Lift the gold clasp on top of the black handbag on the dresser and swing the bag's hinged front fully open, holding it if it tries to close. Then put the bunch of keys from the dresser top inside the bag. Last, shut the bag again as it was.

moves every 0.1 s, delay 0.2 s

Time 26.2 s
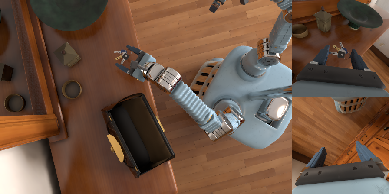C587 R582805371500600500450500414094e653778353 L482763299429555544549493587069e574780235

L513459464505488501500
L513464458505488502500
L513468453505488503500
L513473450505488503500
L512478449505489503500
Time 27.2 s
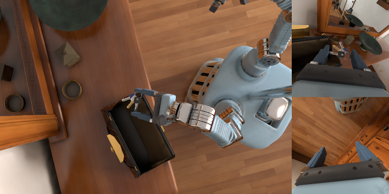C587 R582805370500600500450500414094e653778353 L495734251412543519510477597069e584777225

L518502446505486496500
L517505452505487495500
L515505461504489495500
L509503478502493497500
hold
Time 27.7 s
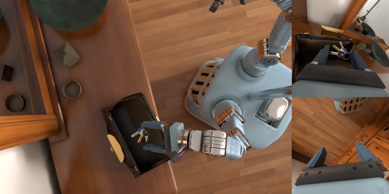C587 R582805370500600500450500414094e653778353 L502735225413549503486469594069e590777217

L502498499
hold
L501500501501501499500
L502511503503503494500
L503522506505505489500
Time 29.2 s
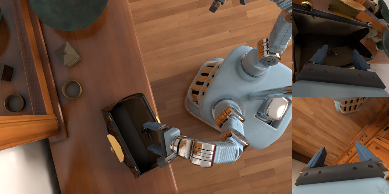C587 R582805370500600500450500414094e653778353 L505752227431571516484464592079e588778216

hold
hold
hold
L500486497498498506500
L499473494497495512500
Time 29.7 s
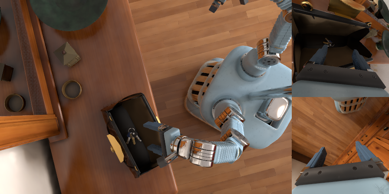C587 R582805370500600500450500414094e653778353 L505752227431571516484464592079e588778216

L499466492495494516500
L500466493494494517500
L509471502492495515500
L520478514491496513500
L530486525491498512500
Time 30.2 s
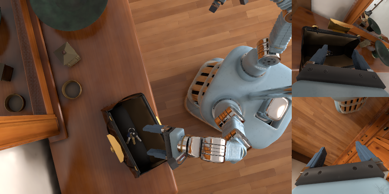C587 R582805370501600500450500414094e653778353 L505738224415552503484469594079e592777215

L535492530491499510497
L535499532490500510500
L530507533489500511500
L520519529487500512500e519509478
L508530524486500511500
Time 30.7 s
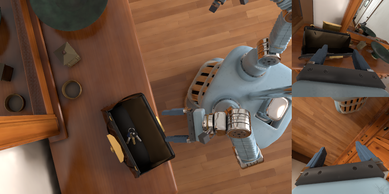C587 R582805370501600500450500414094e653778353 L521736239406533493487483598079e606779204

L499534518487500510500
L496530513490500508500
L497518507494500505500
hold
L501500500
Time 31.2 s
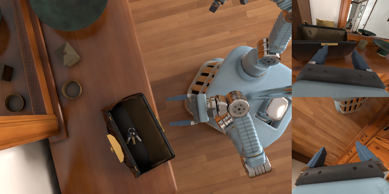C587 R582805370500600500450500414094e653778353 L522750248402514488487500599076e613783196

L501499499500501499497
hold
hold
L494499496
L487498492
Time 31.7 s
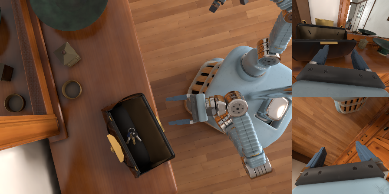C587 R582805370500600500450500414094e653778353 L522750248402514488488500599073e613783195

L482496490
L481492489
L479489488
L475489486
L473489485
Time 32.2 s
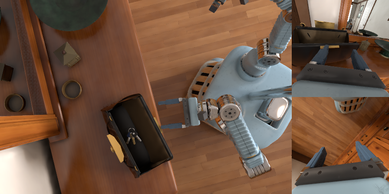C587 R582805370500600500450500414094e653778353 L513748243402514488488501599073e611783197

L472490484
L474493484
L475495486
L479496488
L484498491
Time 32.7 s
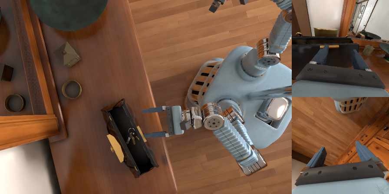C587 R582805370500600500450500414094e653778353 L498744236402515488488501599073e606781200

L489498493
L493498495
L495499496
L497499497
L497499498
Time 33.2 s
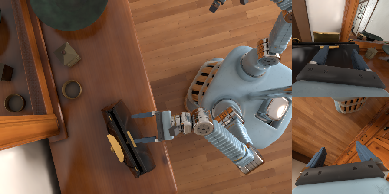C587 R582805370500600500450500414094e653778353 L491744233402514488488500599073e604780202

L498499498
L498499498
hold
L503498501
L507498502
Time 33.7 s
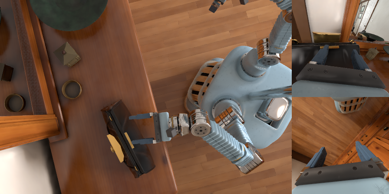C587 R582805370500600500450500414094e653778353 L490744232402514488488500599073e603780202

L506498502
hold
hold
hold
L502488494504500500500
